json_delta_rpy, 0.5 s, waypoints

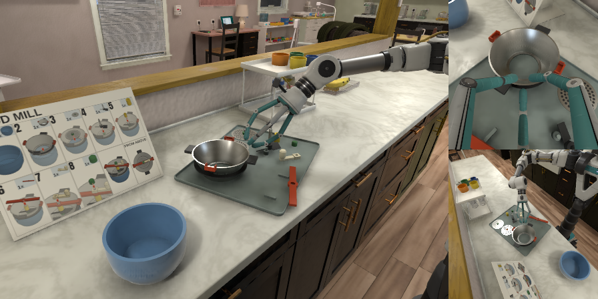R 572 -75 102, 34 62 -71, 59 -73 -35, 23, tips 0 -18 200, 16 9 200, -16 9 200. Base. Camera 64 536 504, 63 -61 -48, -69 -72 2

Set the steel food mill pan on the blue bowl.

{"arm": {"position": {"x": 9.9, "y": 14.8, "z": -41.6}, "thumb": {"thumb_x": 0.0, "thumb_y": -0.2, "thumb_z": 0.1}, "index": {"index_x": 0.0, "index_y": 0.0, "index_z": -0.4}, "middle": {"middle_x": 0.0, "middle_y": 0.0, "middle_z": -0.4}}}
